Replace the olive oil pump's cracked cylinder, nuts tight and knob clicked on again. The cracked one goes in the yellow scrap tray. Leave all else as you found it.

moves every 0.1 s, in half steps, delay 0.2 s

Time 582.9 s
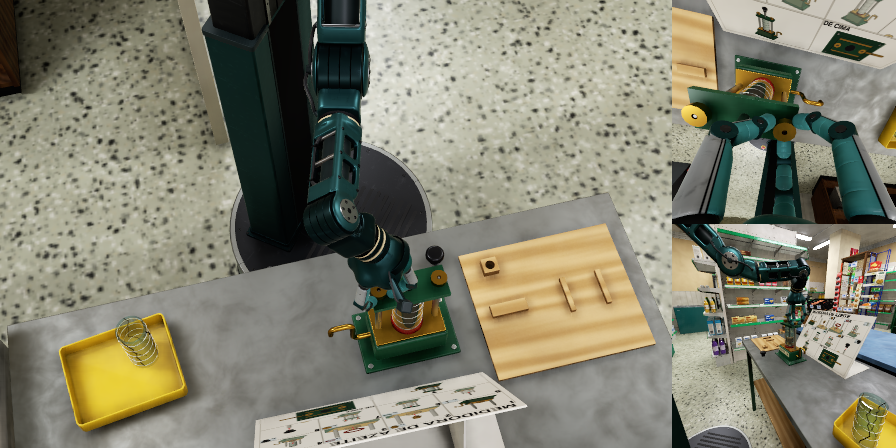C561 R508860420500600500401500513023t500480653i517510652m482510652e494801489

R499500501500612500500t500512494i486492492m514492492
R500498503500614500500t500513494i484491491m516491491
R500498503499614501500t500514493i483490490m517490490
R500498503499602501500t500509496i488493494m512493494
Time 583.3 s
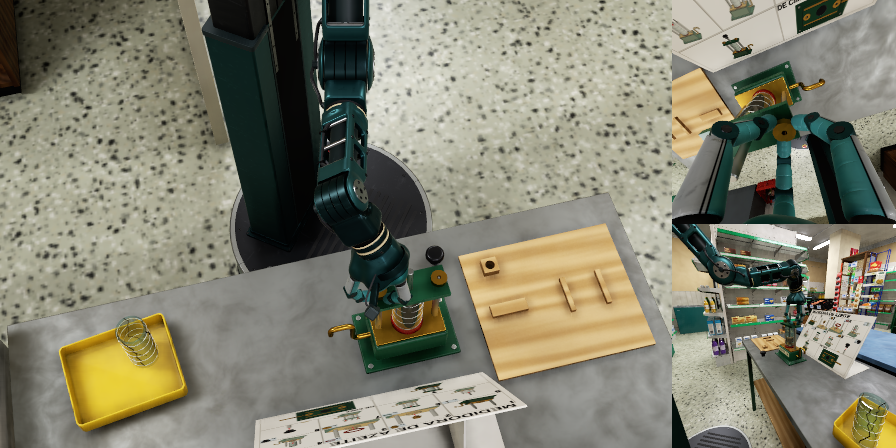C561 R508860420500600501435499576021t500481652i516509652m483510652e497809499

R500498503497560500500t500502499i497498499m503498499
R500498503499506501500t500499500i501500500m499500500
R500500503500448500500t500498500i501501500m499501500
R500500503501408501500t500498500i501501500m498501500
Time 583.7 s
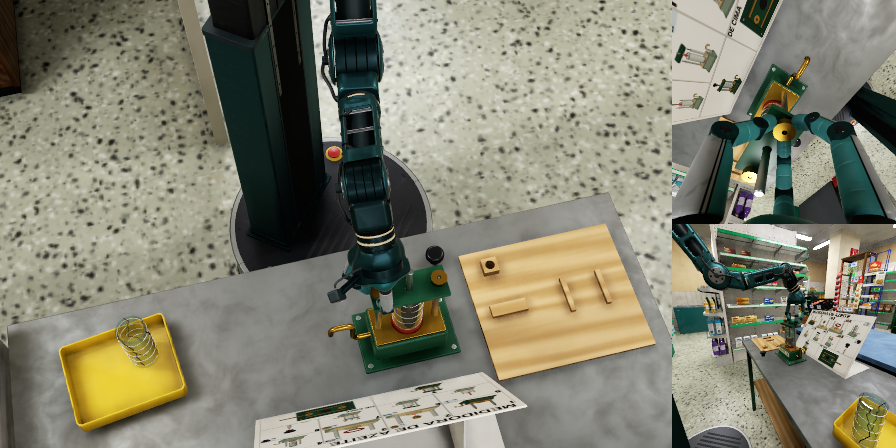C561 R508860420500600500475500597023t500480652i517510652m483510652e499811502

R500500500500390500500i502501500m498501500
R500500497499386499500
R500500497499386499500i501501499
R500498497500400500500t500504500i499500500m503498500
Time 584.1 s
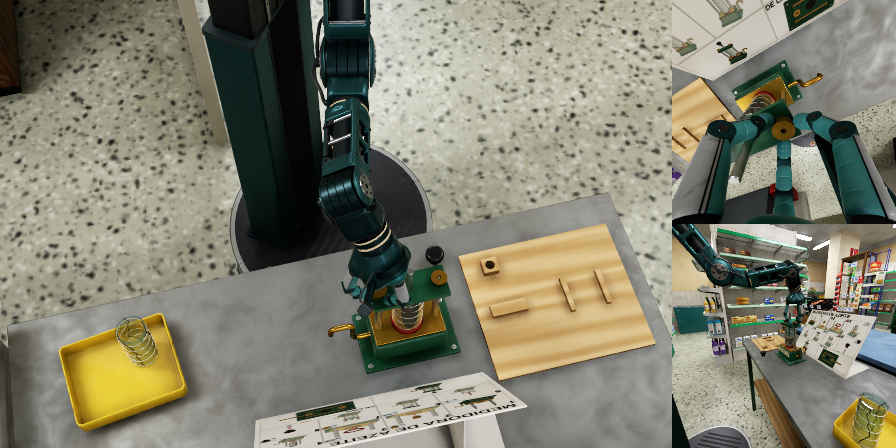C561 R508860421499600501422499562028t500478653i519511653m481511652e496809498

R500498500501442499500t500505498i494497498m505497498
R500498500t500501500i500500501m500500501
Rt500501500i499500500m501500500
R500498500500512500500t500506498i493496497m508496497
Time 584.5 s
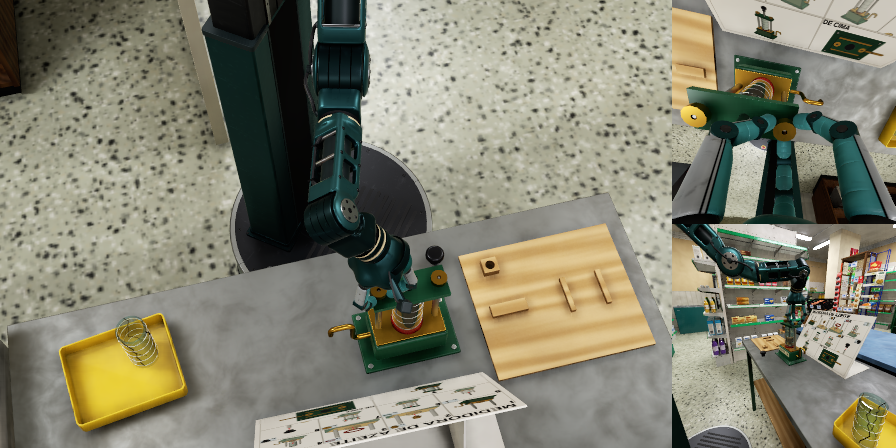C561 R508860420500600500401500510025t500480652i518511652m482511652e494800488

R500500500500554500500t500513495i485491492m515491492
R500500500499594501500t500516492i481489489m519489489
R499500501499612501500t500515493
R499500501500614500500i484490491
